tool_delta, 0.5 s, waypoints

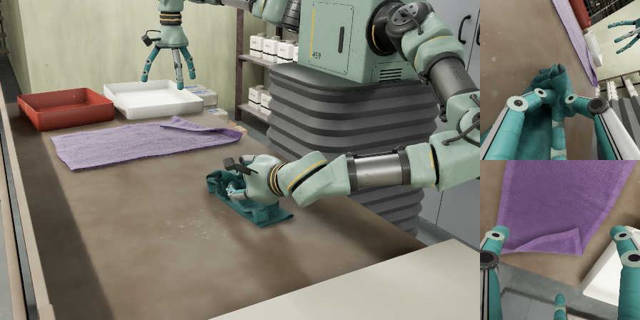R -185 282 1316, 0 100 -1, -38 0 93, 142, tips 0 -83 146, 71 41 147, -71 41 146. L 7 396 881, -49 37 79, -20 -93 32, 7, tips 0 8 147, 12 -7 146, -9 -9 146. Base. Camera 440, 1 37 93, 100 -2 0

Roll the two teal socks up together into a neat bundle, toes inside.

R500500500500500500500t500500501i500500500m500500500 L500499496502500500514t500516500i510495500m488497500 B500500500
